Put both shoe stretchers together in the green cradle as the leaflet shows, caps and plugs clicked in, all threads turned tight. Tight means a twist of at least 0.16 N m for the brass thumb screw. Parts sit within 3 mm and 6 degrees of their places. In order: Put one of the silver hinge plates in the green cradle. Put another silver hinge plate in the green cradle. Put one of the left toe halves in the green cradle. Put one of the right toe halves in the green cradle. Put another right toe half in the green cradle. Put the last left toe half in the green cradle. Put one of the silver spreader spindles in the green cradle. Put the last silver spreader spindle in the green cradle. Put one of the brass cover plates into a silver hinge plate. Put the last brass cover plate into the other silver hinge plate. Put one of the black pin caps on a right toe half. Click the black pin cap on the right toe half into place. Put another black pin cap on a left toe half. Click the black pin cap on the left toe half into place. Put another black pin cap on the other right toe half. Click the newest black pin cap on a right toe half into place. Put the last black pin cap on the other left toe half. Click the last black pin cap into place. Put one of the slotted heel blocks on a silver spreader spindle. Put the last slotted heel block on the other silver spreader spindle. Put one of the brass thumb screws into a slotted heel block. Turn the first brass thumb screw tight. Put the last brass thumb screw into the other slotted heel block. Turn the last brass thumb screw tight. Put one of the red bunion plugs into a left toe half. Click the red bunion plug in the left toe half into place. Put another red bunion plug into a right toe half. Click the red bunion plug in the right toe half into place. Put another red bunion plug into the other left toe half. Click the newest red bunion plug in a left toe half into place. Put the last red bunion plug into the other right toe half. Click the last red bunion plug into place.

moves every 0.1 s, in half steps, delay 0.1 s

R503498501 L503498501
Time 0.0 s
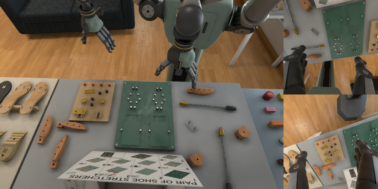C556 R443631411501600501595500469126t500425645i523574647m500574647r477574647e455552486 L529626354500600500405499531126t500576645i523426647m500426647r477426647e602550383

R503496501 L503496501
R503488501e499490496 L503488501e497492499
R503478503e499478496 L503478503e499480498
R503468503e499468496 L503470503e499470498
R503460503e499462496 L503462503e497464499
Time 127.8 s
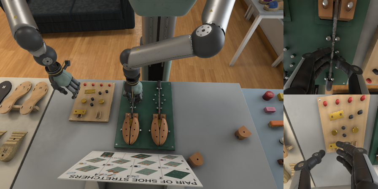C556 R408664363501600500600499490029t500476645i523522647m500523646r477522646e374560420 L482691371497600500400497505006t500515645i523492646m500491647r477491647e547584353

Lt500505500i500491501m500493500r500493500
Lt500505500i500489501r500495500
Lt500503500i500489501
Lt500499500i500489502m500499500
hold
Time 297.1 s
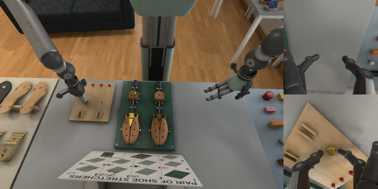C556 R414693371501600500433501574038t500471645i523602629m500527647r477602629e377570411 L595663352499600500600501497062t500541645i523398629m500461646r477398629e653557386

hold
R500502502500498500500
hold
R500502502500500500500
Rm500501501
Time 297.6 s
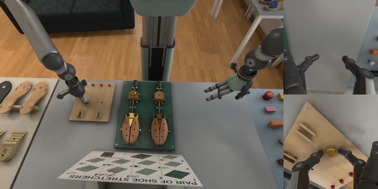C556 R414693371501600501433500574038t500472645i523602629m500527647r477602629e377570411 L596663353499600500600501497062t500541645i523398629m500461646r477398629e653557386

Rt500499501
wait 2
R500500502t500502500m500497500
R499498504t500505500m500495500
hold
Rt500505500m500495500e499504504
Rt500505500m500495500
Rt500505500m500495500
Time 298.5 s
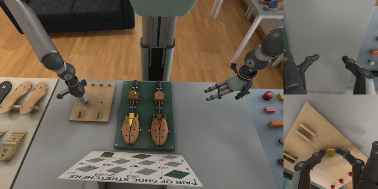C556 R414693371501600500433500574028t500476645i523602629m500522647r477602629e377570412 L595663352499600500600501497062t500541645i523398629m500461646r477398629e653557386

Rt500502500m500495500
Rt500503499m500495498
Rt500507497i500496504m500488495r500496504
Rt500512495i500494505m500482492r500494505
Rt500513495i500494505m500481493r500494505
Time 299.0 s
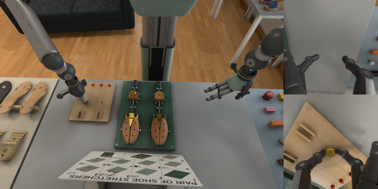C556 R414693371501600501433500574023t500478645i523600632m500519646r477600632e377570412 L595663352499600500600501497062t500541645i523398629m500461646r477398629e653557386

R500496502i500494505r500494505
R500482502i500494505r500494505
R502466502i500493505r500493505
R502452502
R504442501500498500500
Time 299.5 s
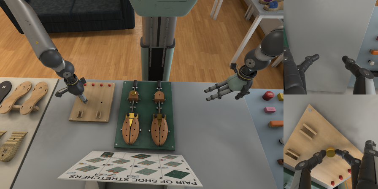C556 R414687371501600500433500574022t500479644i523590639m500519646r477590639e376568415 L595663352499600500600501497062t500541645i523398629m500461646r477398629e653557386

R512434501500494500500i500496503r500495503
R527432503500486500500i500495503r500495503
R549438504500472500500
R573448505500456500500i500499500r500496502
R597466504502442500500i500499500
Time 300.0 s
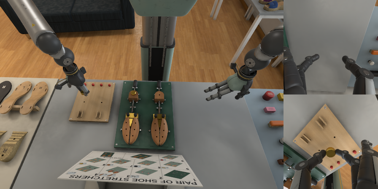C556 R424670371501600500418501557022t500479644i523585642m500519646r477585642e376565415 L595663353499600500600501497062t500541645i523398629m500461646r477398629e653557386

R615484504502432500500i500498501r500497501
R624496505500426500500i500496502r500497501e557498374
R626500509500426500500
R626498509500426500500i500497501r500496502
R628498510500424500500
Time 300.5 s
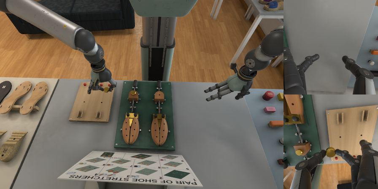C556 R457668372500600501400500492022t500479644i523581644m500519646r477580644e392566382 L595663352499600500600501497062t500541645i523398629m500461646r477398629e653558386

R626498509500426498500i500497501
R628498508500424498500e629506399
R628498508500424498500e642494410
R628496508500424500500e646494426 Le497494494
R628498510500424500500e644498444
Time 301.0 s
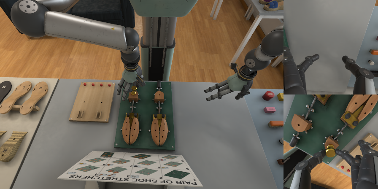C556 R492668374500600501431501428022t500479644i523579645m500519646r477577645e428567356 L596663352499600500600501497062t500541645i523398629m500461646r477398629e653557386

R624500509500426498500e644478460
R606510509500436498500e628478476
R586520508500448498500e600504492
R547528504500470498500
R514528502500490498500
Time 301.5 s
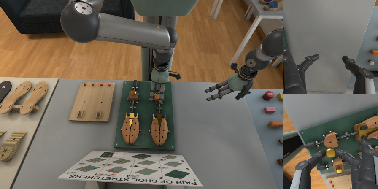C556 R518673375500600501478501402022t500479644i523579645m500519646r477577646e458566350 L596663353499600500600501497062t500541645i523398629m500461646r477398629e652556385

R498518502500498498500
hold
hold
hold
hold
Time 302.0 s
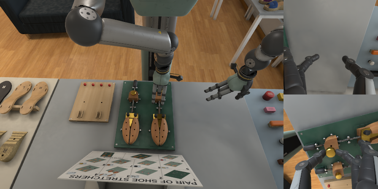C556 R518675375500600501479501402022t500479644i523579645m500519646r477577646e459568350 L596663352499600500600501497062t500541645i523398629m500461646r477398629e652557385

hold
hold
hold
hold
R496500502
hold
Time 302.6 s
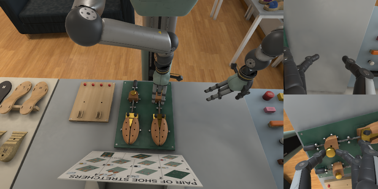C556 R518675375500600501479501402022t500479644i523579645m500519646r477577646e458568350 L596663352499600500600501497062t500541645i523398629m500461646r477398629e652556385

hold
R496498502
hold
hold
R498510500
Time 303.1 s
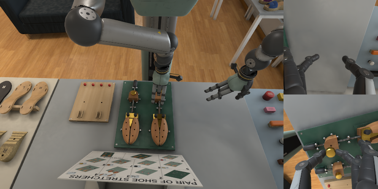C556 R518675375500600501479501402022t500479644i523579645m500519646r477577646e458568350 L596663352499600500600501497062t500541645i523398629m500461646r477398629e652556385

R498520498
R498522500
R500518502
R498510502
hold
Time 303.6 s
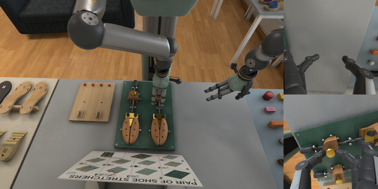C556 R518680374500600501479501402022t500479644i523579645m500519646r477577646e458572350 L596663352499600500600501497062t500541645i523398629m500461646r477398629e652556385

hold
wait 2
R498504502
R498510502
R498508502
hold
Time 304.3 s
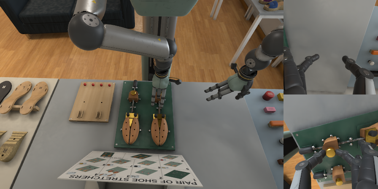C556 R518682374500600501479501402022t500479644i523579645m500519646r477577646e458573350 L596663352499600500600501497062t500541645i523398629m500461646r477398629e652556385

hold
R498500502500522500500
R498500502500548500500
R498500502500576500500
R497500504500600500500
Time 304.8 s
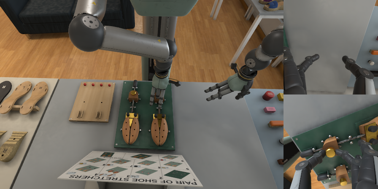C556 R518682374500600501455501411022t500479644i523579645m500519646r477577646e457576351 L596663352499600500600501497062t500541645i523398629m500461646r477398629e652556385

R496500502500606500500
R496500502500608500500
R498500502500610500500e498510502
R498500502500608500500e506496499
R498500502500610500500e502500500
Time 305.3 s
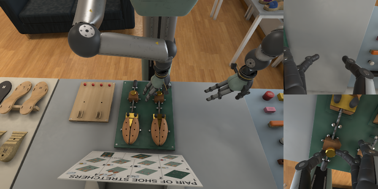C556 R518682374500600501400500491022t500479644i523579645m500519646r477577646e455580352 L596663352499600500600501497062t500541645i523398629m500461646r477398629e652557385

R498500502500608500500e504498500
R498500502500610500500
R498500502500610500500e500502500
R496500502500612500500e502494498
R496500502500608500500e500500500
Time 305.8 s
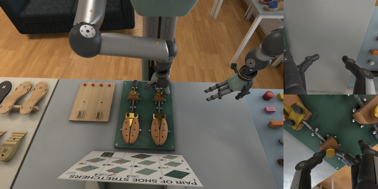C556 R518682374500600501442499582022t500479644i523579645m500519646r477577646e455580352 L596663352499600500600501497062t500541645i523398629m500461646r477398629e652557385

R498500502500608500500e504496500
R498500502500610500500
R498500502500608500500e498504500
R498500502500612500500e498498498
R498500502500610500500e500500500
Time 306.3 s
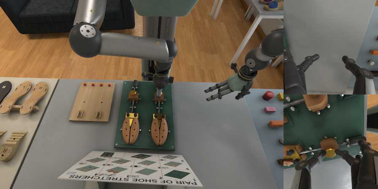C556 R518682375500600501542499591022t500479644i523579645m500519646r477577646e455580352 L596663352499600500600501497062t500541645i523398629m500461646r477398629e652557385

R498500502500608500500e504496500
R496498502500608500500
R496498502500608500500e498502500
R498500502500610500500e502494498
R498500502500610500500e502498500
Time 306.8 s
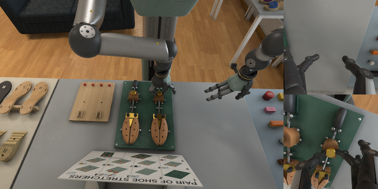C556 R518682374500600501599500510022t500479644i523579645m500519646r477577646e455580352 L596663352499600500600501497062t500541645i523398629m500461646r477398629e652557385

R498498502500610500500e502496500
R498498502500604500500
R498498502500586500500e496510502
R496500502500560500500
R498500502500532500500
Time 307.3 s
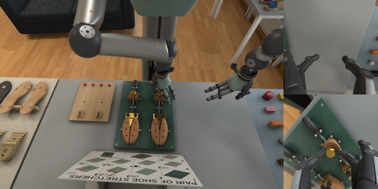C556 R518682374500600501569501428022t500479644i523579645m500519646r477577646e454582352 L596663352499600500600501497062t500541645i523398629m500461646r477398629e652557385

R498498502500512500500
hold
hold
R498496502t500509497m500486495
R498494502t500503499m500495498
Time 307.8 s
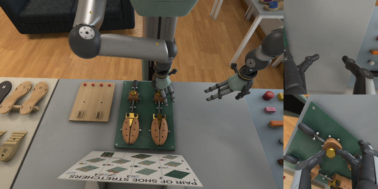C556 R518682374500600501562501421022t500479644i523579645m500519646r477577646e454582352 L596663352499600500600501497062t500541645i523398629m500461646r477398629e652557385

Rt500499500m500501500
R498496502500498500500
R498498502500484500500t500499500
R498498502500462500500t500499500m500500499
R498498502498432500500t500497500m500502500
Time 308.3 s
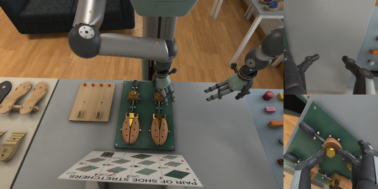C556 R518681374500600501569501428026t500477645i523579645m500521647r477577646e454581352 L596663352499600500600501497062t500541645i523398629m500461646r477398629e652557385

R500498502500406500500t500495500m500504500e513472492
R498498502500392500500
R498498500500390500500t500498500i500511494m500503500r500511494
R498500502500388500500i500516491m500502500r500518489e515470494
R498500502500390500500i500516490r500519488
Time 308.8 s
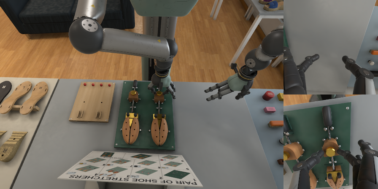C556 R518681374500600501599500512034t500473645i523583642m500525646r477582643e459574350 L596663352499600500600501497062t500541645i523398629m500461646r477398629e652557385

R498498502500390498500i500514490r500515490
R498498502500390498500i500510493e516466496
R498498502500390500500r500505496
R500498502500390500500i500503497r500502498
R500498502500390500500i500501499
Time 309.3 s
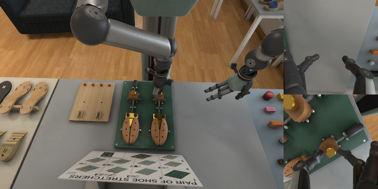C556 R518681374500600501539499592035t500473645i523602630m500526646r477601631e464565349 L596663352499600500600501497062t500541645i523398629m500461646r477398629e652557385

R498498502500390500500i500501499r500502498e524468501
R498498502500388500500r500504497
R498498502500390498500e514480500
R498500502500390498500r500502498e506492499
R496500500498390500500e500502498
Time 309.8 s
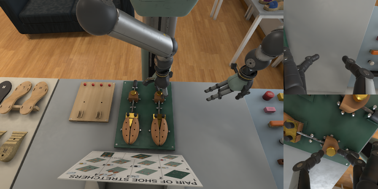C556 R518681375500600501439499580035t500473645i523603629m500526646r477602629e469559350 L596663352499600500600501497062t500541645i523398629m500461646r477398629e652557385

R496498500498388500500e502498500
R498500502500390500500e500502498
R498500502500390500500e500502498
R498498502500390500500e498502498
R498498502500392500500e500496500
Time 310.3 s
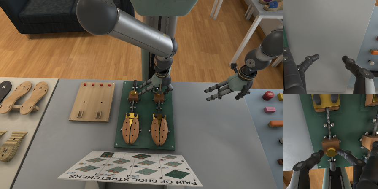C556 R518681374500600501401500486035t500473645i523603629m500526646r477602629e469559350 L596663352499600500600501497062t500541645i523398629m500461646r477398629e652556385

R498498502500392500500e498500500 Le500502500
R498498502500388498500e502496500
R498498502500394498500e500500498
R498498502498412500500e496508499
R498500502500440500500
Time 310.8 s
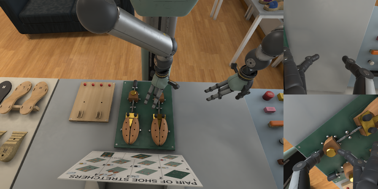C556 R518681374500600501459501409035t500473645i523603629m500526646r477602629e469559350 L596663352499600500600501497062t500541645i523398629m500461646r477398629e652556385

R498500502500468500500
hold
hold
hold
hold
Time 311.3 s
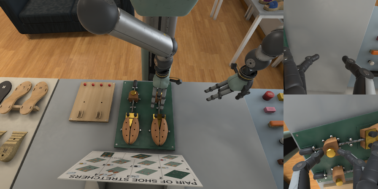C556 R518681374500600501479501402035t500473645i523603629m500526646r477602629e469559350 L596663352499600500600501497062t500541645i523398629m500461646r477398629e652556385

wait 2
R496500502t500503500m500497500
Rt500507500m500493500
Rt500510500m500490500
Rt500501500m500498500
Rt500505498i500497502m500492497r500498502
R498500500500504500500t500509497i500494505m500485494r500494505
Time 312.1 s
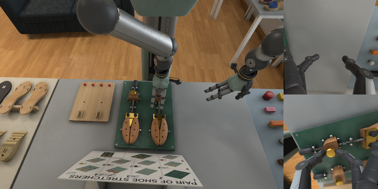C556 R518682375500600501479501402025t500478645i523602629m500521647r477602629e469559350 L596663352499600500600501497062t500541645i523398629m500461646r477398629e652556385

R498500502500524500500t500512496i500494505m500481493
R498498502500546500500i500494505r500494505
R496498502500574500500t500513496i500494505r500494505
R498498502500598500500i500493505r500493505
R498498502500606500500i500493504m500482493r500493505
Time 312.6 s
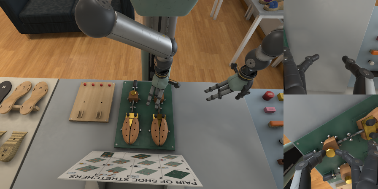C556 R518682375500600501438501422022t500479645i523594636m500519646r477595636e465564349 L596663352499600500600501497062t500541645i523398629m500461646r477398629e652556385

R498498502500606500500t500512496i500493504
R498498502500608500500i500493504r500495503
R498500502500610500500i500493504e482526502
R498500502498608500500i500493504
R498498502498608500500i500494503r500497502
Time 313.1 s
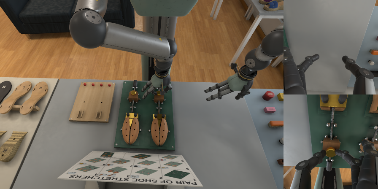C556 R518682374500600501401500513022t500479645i523583643m500519646r477586641e459572350 L596663352499600500600501497062t500541645i523398629m500461646r477398629e652556385

R498498502500608500500
R498498502500610500500
R498498502500610500500
R498498502500610500500i500499500r500500499e489522505
R496500502500610500500e500498500
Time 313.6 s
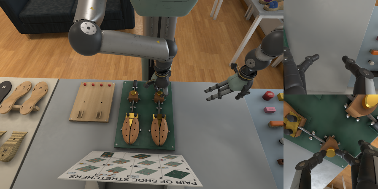C556 R518682374500600501461499592022t500479645i523579645m500519646r477584643e455580352 L596663352499600500600501497062t500541645i523398629m500461646r477398629e652556385

R498500502500610500500r500500499
R498498502500610500500r500496502e498506502
R498498502500610500500r500494503e504492498
R498498502500610500500
R498498502500610500500e502498500
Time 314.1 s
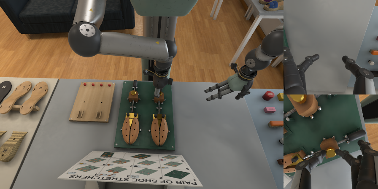C556 R518682374500600501559499581022t500479645i523578645m500519646r477580644e455580352 L596663352499600500600501497062t500541645i523398629m500461646r477398629e652556385

R496498500500610500500e502496500
R498498500500610500500e498502500
R498500502500608500500e504498500
R498498502500610500500
R498498502500608500500e502492498
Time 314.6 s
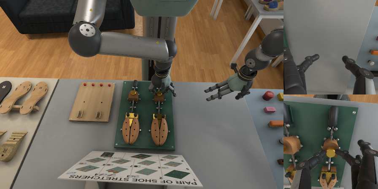C556 R518682374500600501599500490022t500479645i523578645m500519646r477578645e455581352 L596663352499600500600501497062t500541645i523398629m500461646r477398629e652556385

R496500502500606500500
R498498502500588500500e498506502
R496498502500562500500
R496498502500532500500
R498500502500510500500
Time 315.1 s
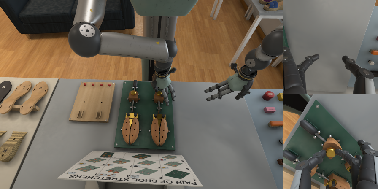C556 R518682374500600501563501423022t500479645i523578645m500519646r477578645e454581352 L596663352499600500600501497062t500541645i523398629m500461646r477398629e652556385

R498500502
hold
Rt500509497m500486495
Rt500503499m500495499
Rt500499500m500501500
R498498502
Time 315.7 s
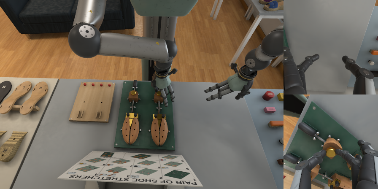C556 R518682374500600501562501422024t500478645i523578645m500520646r477578645e454581352 L596663352499600500600501497062t500541645i523398629m500461646r477398629e652556385

R498498502500498500500t500499500
R498498502500484500500t500499500m500500499
R498498502500464500500t500497500i500502499m500502500r500502499
R498498502500432500500t500495500m500505500
R498498502500404500500t500496500m500504500e513472492
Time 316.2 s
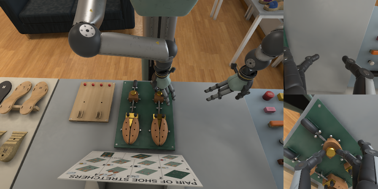C556 R518682375500600501582501443030t500475645i523579644m500523646r477579645e455580352 L596663352499600500600501497062t500541645i523398629m500461646r477398629e652556385

R498498502500390498500i500507497r500507496
R498498500500388498500i500515492m500501500r500514492
R498498502500390500500i500516490r500516490e522468495
R498500502498390500500i500514490r500515490
R498500502500388500500i500510492r500510492
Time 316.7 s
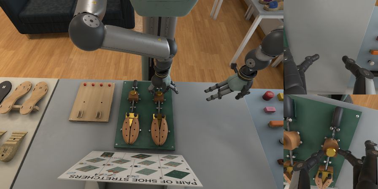C556 R518682374500600501591500542035t500473645i523595635m500526646r477595635e460571350 L596663352499600500600501497062t500541645i523398629m500461646r477398629e652556385

R498498502500390500500i500507495r500507494e520470498
R500498500500390498500i500504497
R498498502500390500500r500503498e522464497
R498498502500390500500
R498498502500390500500i500502498
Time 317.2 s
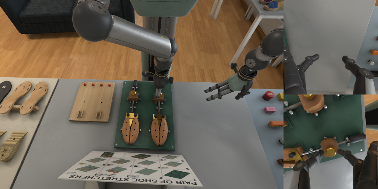C556 R518682374500600501508499600035t500473645i523600631m500526646r477603629e466562349 L596663352499600500600501497062t500541645i523398629m500461646r477398629e652556385

R498498502500390500500
R498500502500392500500e510490499
R498500502500392498500 Le502506502
R496500502500390498500e498500498
R498498502498390500500
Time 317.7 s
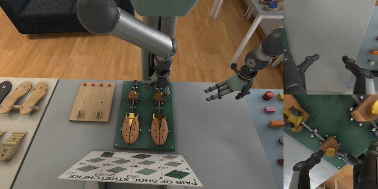C556 R517682375500600501418499557035t500473645i523601631m500526646r477603629e469559350 L596663353499600500600501497062t500541645i523398629m500461646r477398629e652557385

R500498502498388500500e496506499 Le498502498
R500498502500388500500
R498498502500392500500e494502499
R498498500500392500500e496500500 Le497490494
R496500502500390500500e496504499
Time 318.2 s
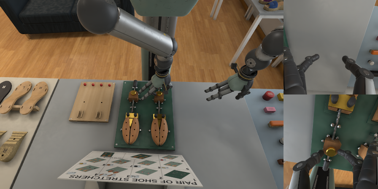C556 R518681374500600501410500457035t500473645i523601631m500526646r477603629e469559350 L596663352499600500600501497062t500541645i523398629m500461646r477398629e652556385

R496500502500388500500e500498500
R498498502500392498500e498500498
R498498502500414500500e500498500
R498498502500440500500
R498500502500470500500
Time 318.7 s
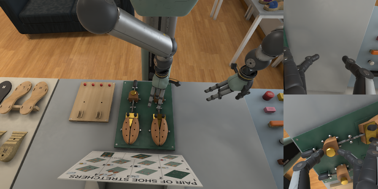C556 R517682374500600501475501403035t500473645i523601631m500526646r477603629e470558350 L596663352499600500600501497062t500541645i523398629m500461646r477398629e652556385

R498498502500490500500
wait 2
R498500502t500501500i500502498m500499500
Rt500505500m500496500
Rt500508500m500492500
Rt500510500m500490500
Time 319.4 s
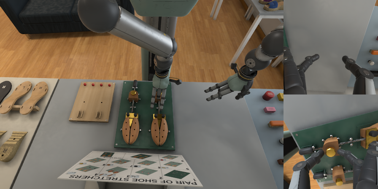C556 R517682374500600501479501402031t500475645i523600631m500524646r477603629e470558350 L596663352499600500600501497062t500541645i523398629m500461646r477398629e652556385

Rt500503499i500502498m500496499
R498500502500506498500t500506497i500499500m500490496r500497503
R498500502500524498500t500511496i500496503m500482493r500494505
R498500502500546500500t500512496i500494504m500482493r500492506
R498498502500574500500t500512496i500495504m500482493r500494505
